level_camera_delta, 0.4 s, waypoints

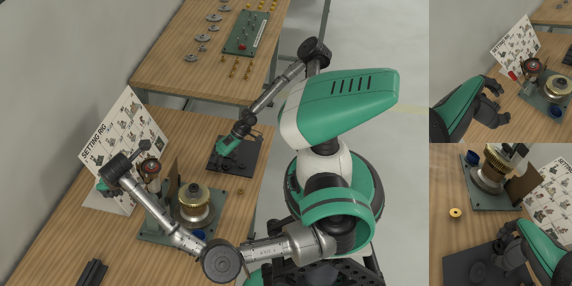R 56 1297 1292, 0 100 0, -87 0 -50, 39, tips 15 20 124, 23 74 125, 6 73 125, -10 40 66, -21 39 60. L -233 979 863, 29 95 7, 70 -17 -69, 45, tips 15 -17 124, 23 -77 125, 6 -77 125, -10 -40 66, -21 -39 60. Base. Camera 1321, 1 67 74, 100 -1 0

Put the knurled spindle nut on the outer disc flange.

R500500500501499499478t500510500i500491500m500490500r500500500l500500500 L500500500500500500501t500500500i500500500m500500500r500500500l500500500 B500500500
